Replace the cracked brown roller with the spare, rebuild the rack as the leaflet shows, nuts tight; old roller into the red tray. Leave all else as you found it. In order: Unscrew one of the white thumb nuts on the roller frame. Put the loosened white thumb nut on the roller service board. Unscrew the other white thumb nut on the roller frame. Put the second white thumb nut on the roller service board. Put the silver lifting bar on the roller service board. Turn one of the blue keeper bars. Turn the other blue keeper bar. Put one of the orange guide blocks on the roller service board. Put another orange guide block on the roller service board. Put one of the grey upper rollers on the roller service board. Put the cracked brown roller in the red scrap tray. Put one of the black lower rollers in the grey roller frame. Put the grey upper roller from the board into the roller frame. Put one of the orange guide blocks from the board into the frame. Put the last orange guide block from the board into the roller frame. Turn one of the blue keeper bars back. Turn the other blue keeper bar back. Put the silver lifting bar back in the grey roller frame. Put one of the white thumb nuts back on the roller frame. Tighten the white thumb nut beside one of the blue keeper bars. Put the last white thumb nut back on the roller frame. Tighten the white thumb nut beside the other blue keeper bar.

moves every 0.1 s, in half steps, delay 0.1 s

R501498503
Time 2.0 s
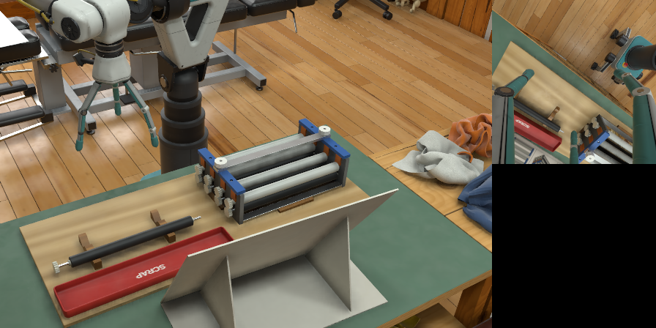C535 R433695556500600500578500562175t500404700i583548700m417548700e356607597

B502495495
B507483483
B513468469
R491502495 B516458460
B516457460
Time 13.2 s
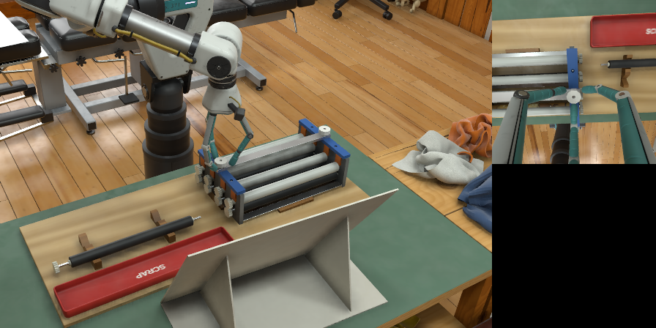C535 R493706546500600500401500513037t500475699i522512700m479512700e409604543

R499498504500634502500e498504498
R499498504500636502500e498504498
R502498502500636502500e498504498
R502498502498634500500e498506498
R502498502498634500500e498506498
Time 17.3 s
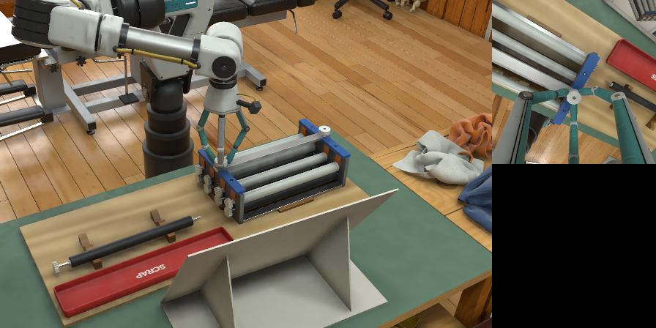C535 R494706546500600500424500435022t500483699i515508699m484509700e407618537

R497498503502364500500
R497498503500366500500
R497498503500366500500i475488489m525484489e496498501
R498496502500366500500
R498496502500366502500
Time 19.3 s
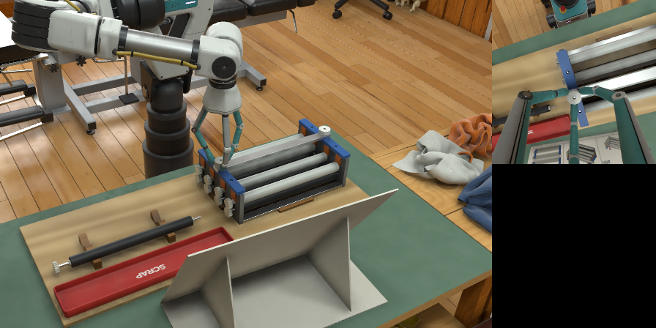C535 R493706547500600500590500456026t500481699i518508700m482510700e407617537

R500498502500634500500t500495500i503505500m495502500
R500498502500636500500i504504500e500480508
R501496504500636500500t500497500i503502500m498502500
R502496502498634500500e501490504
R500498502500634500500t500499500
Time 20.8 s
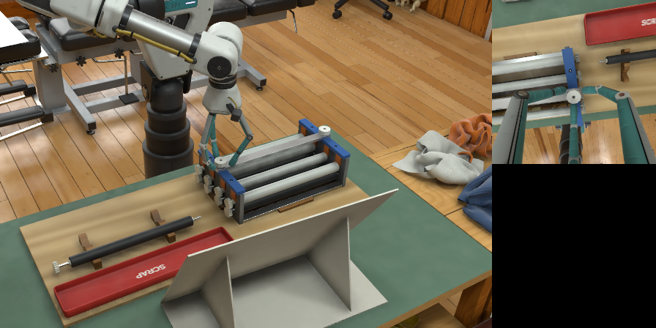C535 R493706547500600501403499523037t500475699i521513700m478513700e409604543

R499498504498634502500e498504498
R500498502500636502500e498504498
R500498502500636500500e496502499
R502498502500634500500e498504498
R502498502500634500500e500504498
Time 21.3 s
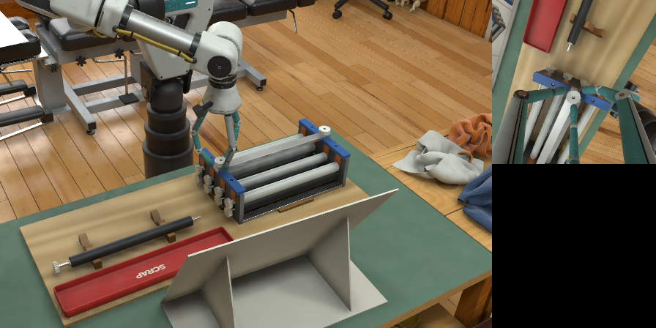C535 R493706547500600500477500597037t500475699i521513700m478513700e409604543

R502498502500634502500e500502498
R501498504500634502500e498504498
R502498502498634500500e497506497
R502496502498634500500e497506497
R500498502498634500500e496502499
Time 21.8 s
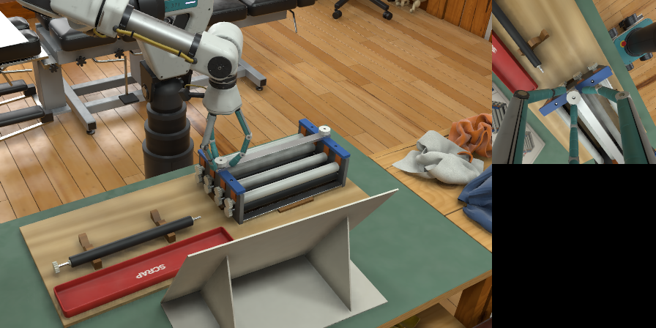C535 R493706547499600500562500578037t500475699i521513700m478513700e410604543

R499498504500628500500e498502500
R500498502500590500500
hold
R502496502500514500500
hold
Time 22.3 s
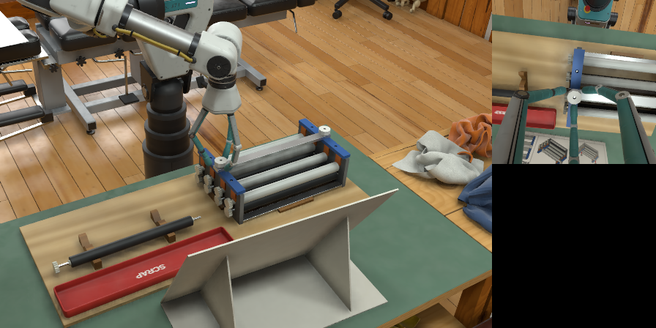C535 R493706546500600500599500510037t500475699i521513700m478513700e409603543

hold
R501498504500496500500t500502500i497498499m504498499
R501498504500486500500t500504500i495496499m505497499e497514493
R502498502500450500500t500504500i496497500m505497500
R502498502500410500500t500504500i497498500m504498500e491532484
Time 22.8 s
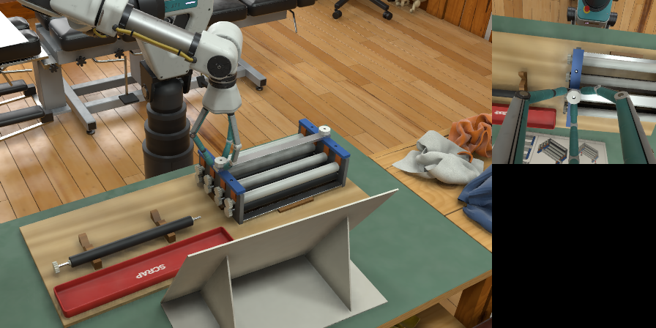C535 R493706547500600500598500519028t500479699i517510699m482510699e409604543

R502498502500380500500t500504500i496498500m504498500
R500498502500368500500t500500501i500499500m505498500e490540481
R502498502500366500500t500504499i495497498m507497498
R502498502500366500500t500511496i487492495m515493494e491538484
R501498504500366500500t500518493i478487491m523490490
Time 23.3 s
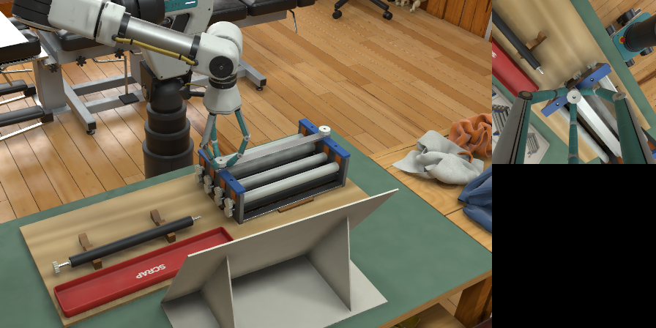C535 R494706547500600500542500591024t500481699i516510699m484507699e408611539

R499498504500366500500t500513496i484489494m518494494e492530488
R499496504500364500500t500514496i482487493m520494493
R499496504500364500500t500515495i480486492m523492492e492526490
R499496504500366500500t500517494i477484490m525491490e492532488
R499496504500366500500
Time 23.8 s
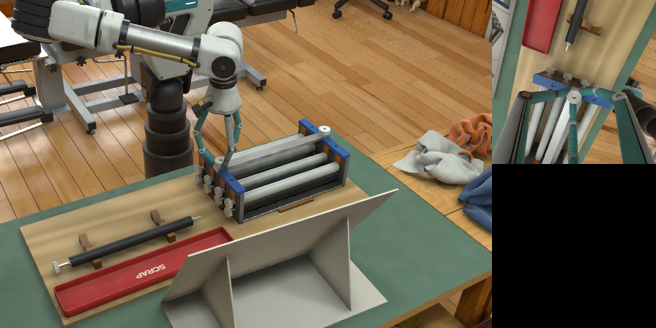C535 R494706547500600500454499589022t500482699i515510699m484506699e407615538

R500496502500366500500m526492490
R500496502500366500500i478484490e496502499
R500496502500366500500
R500496502500366500500
R500496502500366500500e498498502
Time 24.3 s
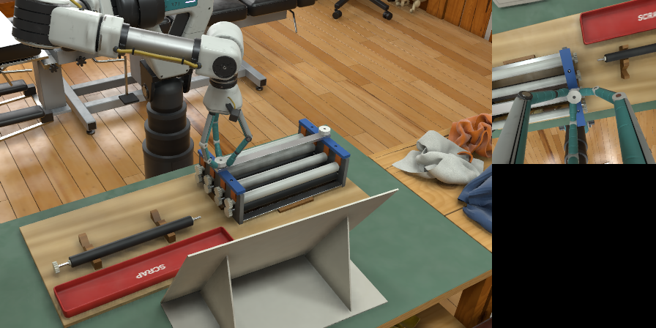C535 R494706547499600500400499509022t500482698i515510699m484507699e407618537

R500496502500366498500m526493490
R500496502500364498500
R500496502500364500500e498496502
R502496502500366500500
R502496502500366500500
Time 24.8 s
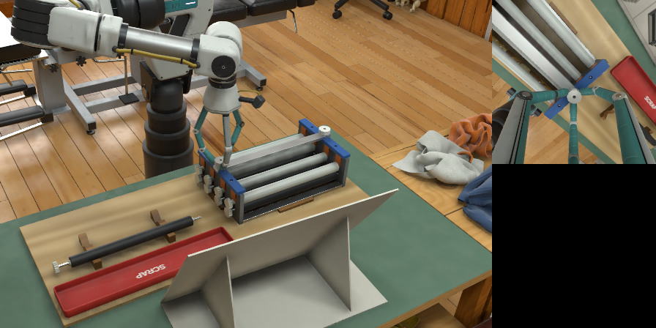C535 R493706547499600500447499415022t500483698i516509699m485507699e407617537

R502498500502366500500
R502496500500366500500e500502500
R502496502500366500500
R503496503500366500500m526493490
R503496503500364500500
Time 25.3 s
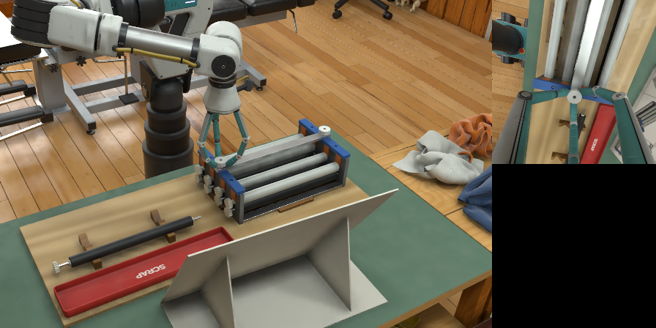C535 R493706547500600500534500406022t500483698i516509699m485508699e407617537

R503496503500364500500e500502500
R503496503500364500500
R503496505500372500500
R503496505500410500500
Rm527494490
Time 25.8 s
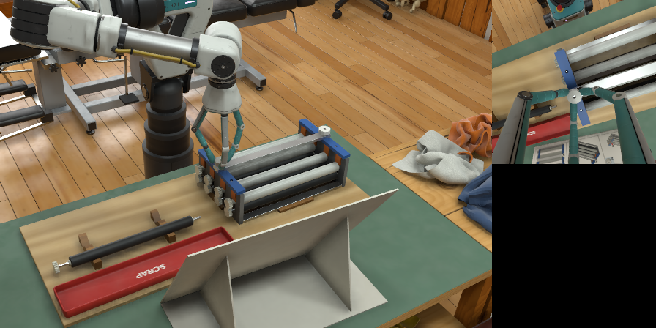C535 R493706546500600500598500482022t500483698i516509699m485508699e406618537

R503496505500486502500
hold
hold
R503496505500504500500t500512496i482489493m519494493
R501496504500514500500t500504499i494496498m507498498
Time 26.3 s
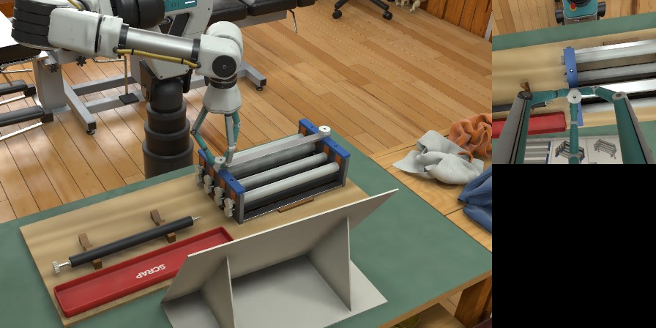C535 R493706546499600500599501489022t500483698i516509699m486508699e407618537

R501496504500550500500t500499500i501500500m499500500e496504499
R503496507500590500500t500499500i501501500m499501500
R503498507500618500500t500499500i501501500m498501500
R501498504498628500500t500499500i501502500e499484506
R500498502498630500500t500497500i503502500m497501500
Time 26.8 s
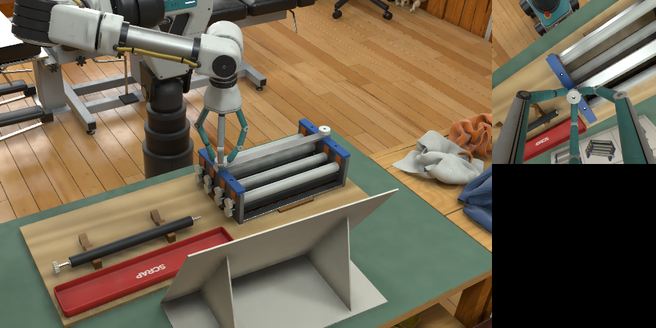C535 R494706547499600500574500433028t500480699i519510699m483511699e407616538

R500498502498630500500
R500498502500630500500t500499500e500480508
R501498504500630500500t500499500m498501500
R502498502500632498500
R500498502498632500500t500498500e500478510
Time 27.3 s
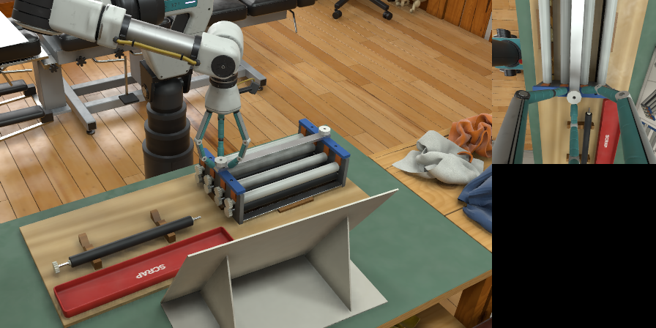C535 R494706547499600500496500400034t500477699i521512699m480512699e408612539

R500496502498630500500m499500500
R499498504500630500500t500499501
R502496502500630500500e502478511
R499498504498630500500e502482509
R502498502498630500500e500496502
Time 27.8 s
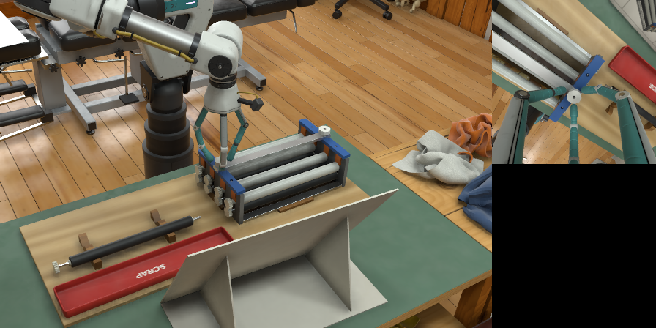C535 R493706547500600500410500457036t500475700i521512699m479512699e409605543

R502498502498630500500e498500500
R502498502500630500500e498504498
R500498502500630500500e497506497
R499498504500630500500e498502500
R502498502500630500500e498506498
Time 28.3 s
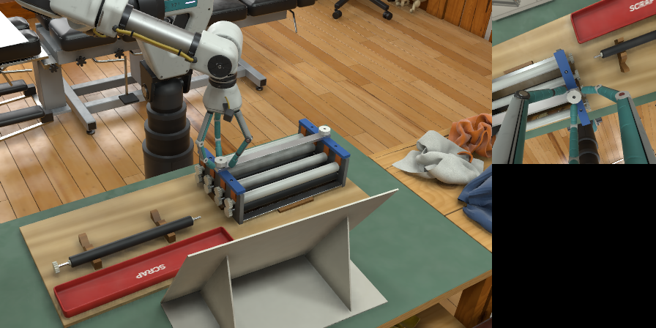C535 R493706547500600500409500542036t500475700i521512699m479512699e409604543

R502496502498630500500e496502499
R502498502500632500500e500504498
R500498502500632502500e498504498
R502498502500630500500e498504498
R501498504500630502500e499508496
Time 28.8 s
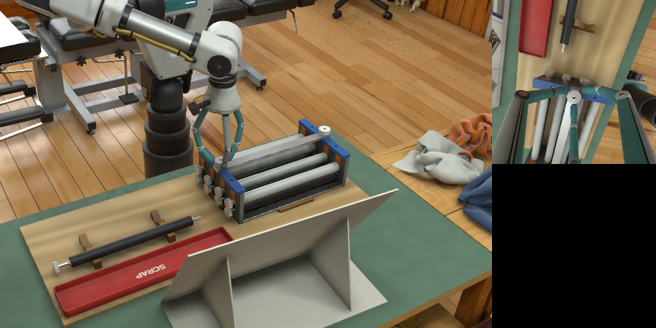C535 R493706547500600500494500600036t500475700i521512699m479512699e409604543

R501498504498630500500e498506498
R499498504500630500500e498506498
R500498502498630500500e498502500
R500496502500630500500e498502500
R502498502500624500500e498504498
